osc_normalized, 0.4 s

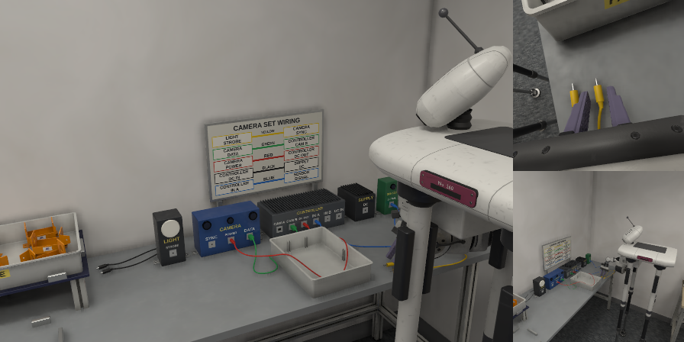R 522 -143 30, 7 57 -82, 99 -10 1, 26. Base. Camera -593 829 838, 87 -37 -32, -40 -92 -3

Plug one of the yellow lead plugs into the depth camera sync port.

[0.000, 0.027, -0.071, 0.000, 0.000, 0.000, 1.00, 0.000, 0.000, 0.000]
